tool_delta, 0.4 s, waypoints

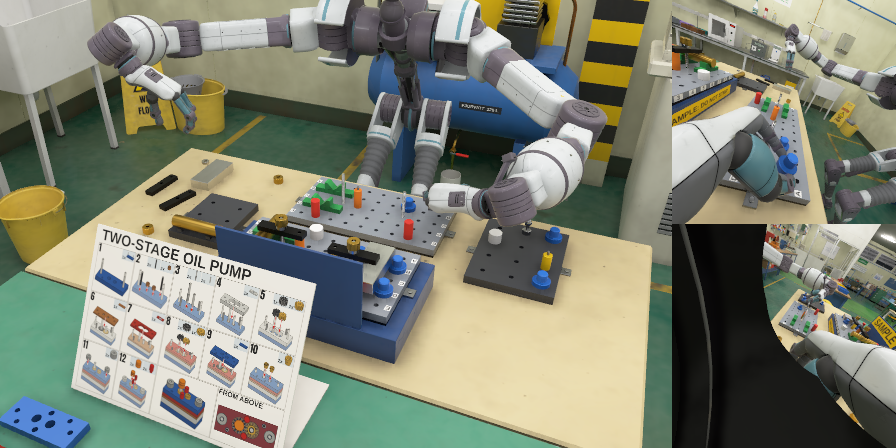R -444 722 1594, 5 99 14, 92 0 -39, 74, tips 22 11 154, 34 105 155, 9 105 155. L 255 806 1312, 6 62 78, 100 2 -9, 17, tips 21 -33 153, 22 -85 155, 9 -55 79. Base. Camera 877, 0 55 83, 100 1 0

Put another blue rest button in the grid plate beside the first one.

R500500500500500501501t500499500i500500500m500500500 L484496512505518498485t501490498i502513497m500500500 B500500500
